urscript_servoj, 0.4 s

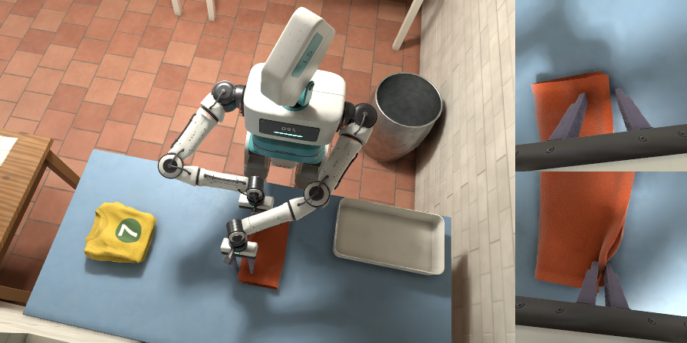R joints 75 30 -102 121 59 -77 96, 355 -64 24, 15 8 -99, 0 -100 -8, 12. L joints 75 -17 -99 44 -117 77 66, 561 -81 23, 31 15 -94, -1 -99 -16, 56. Torso joints 388. Base. Camera 806 9 1536, -40 -7 -91, -19 98 1
servoj([1.3042, 0.5218, -1.7757, 2.1082, 1.0310, -1.3461, 1.6802]) # right
rq_move(230) # right
servoj([1.3161, -0.2961, -1.7242, 0.7690, -2.0471, 1.3475, 1.1450]) # left
rq_move(143) # left
set_torso([0.388])
set_base([0.000, 0.000, 0.0000])

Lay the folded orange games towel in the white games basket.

servoj([1.3037, 0.5214, -1.7760, 2.1068, 1.0308, -1.3454, 1.6797]) # right
rq_move(243) # right
servoj([1.3087, -0.3027, -1.7274, 0.7488, -2.0493, 1.3372, 1.1354]) # left
set_base([0.000, 0.000, 0.0002])
